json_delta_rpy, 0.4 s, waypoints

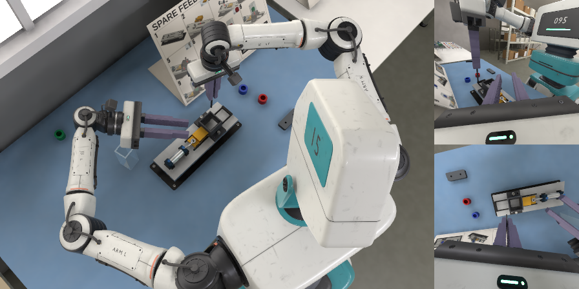R 478 -57 164, 0 0 -100, 8 100 0, 4. L 424 67 166, -52 -84 -17, -84 47 25, 30. Base. Camera 0 277 1197, 30 -24 -92, -53 -85 4

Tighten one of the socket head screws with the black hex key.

{"right": {"position": {"x": -7.0, "y": 0.5, "z": -7.3}, "rotation": {"roll": 0.0, "pitch": 0.0, "yaw": 4.5}, "grip": 0.00}, "left": {"position": {"x": 0.1, "y": 0.2, "z": -0.1}}, "base": {"forward": -0.1, "left": 0.0, "turn_left": 0.0}}
